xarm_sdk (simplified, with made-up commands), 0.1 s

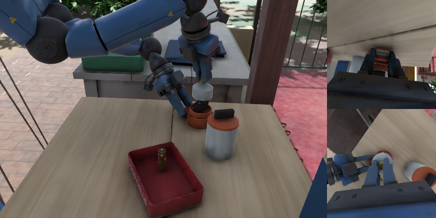R 676 -129 154, 27 20 -94, 61 -80 0, 14. L 643 -85 22, 44 -55 -71, 78 63 0, 32. Base. Camera 466 -805 457, 12 85 -51, 99 -14 1
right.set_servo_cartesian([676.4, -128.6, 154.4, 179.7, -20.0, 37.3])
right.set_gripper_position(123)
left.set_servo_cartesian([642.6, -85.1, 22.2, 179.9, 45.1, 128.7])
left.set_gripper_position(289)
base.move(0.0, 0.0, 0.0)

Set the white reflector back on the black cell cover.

right.set_servo_cartesian([675.3, -128.9, 150.0, 179.7, -20.0, 37.1])
right.set_gripper_position(3)
left.set_servo_cartesian([642.4, -85.1, 21.9, 179.9, 45.1, 128.6])
left.set_gripper_position(0)
base.move(-0.1, 0.1, 0.0)
